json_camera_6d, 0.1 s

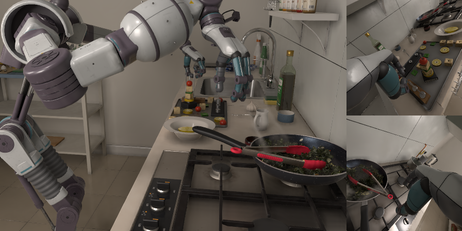R 148 -68 869, -3 95 30, 39 29 -88, 76, tips 21 10 153, 30 106 155, 5 106 155. L 110 -191 1686, 3 98 22, -78 -11 61, 2, tips 24 -42 134, 27 -75 136, 9 -54 93. Base. Camera 480, 0 -95 -32
{"right": {"position": [0.148, -0.068, 0.869], "rotation": [0.922, -0.090, 0.377, 0.387, 0.287, -0.876], "gripper": 0.076, "thumb": [0.021, 0.010, 0.153], "index": [0.030, 0.106, 0.155], "middle": [0.005, 0.106, 0.155]}, "left": {"position": [0.110, -0.191, 1.686], "rotation": [-0.621, 0.189, -0.761, -0.783, -0.112, 0.612], "gripper": 0.002, "thumb": [0.024, -0.042, 0.134], "index": [0.027, -0.075, 0.136], "middle": [0.009, -0.054, 0.093]}, "base": [0.000, 0.000, 0.000]}

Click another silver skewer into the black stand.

{"right": {"position": [0.147, -0.068, 0.869], "rotation": [0.922, -0.090, 0.377, 0.387, 0.287, -0.877], "gripper": 0.076, "thumb": [0.022, 0.010, 0.153], "index": [0.030, 0.107, 0.155], "middle": [0.005, 0.106, 0.155]}, "left": {"position": [0.110, -0.185, 1.688], "rotation": [-0.621, 0.191, -0.760, -0.783, -0.112, 0.612], "gripper": 0.000, "thumb": [0.024, -0.046, 0.133], "index": [0.027, -0.070, 0.136], "middle": [0.009, -0.055, 0.093]}, "base": [0.000, 0.000, 0.000]}
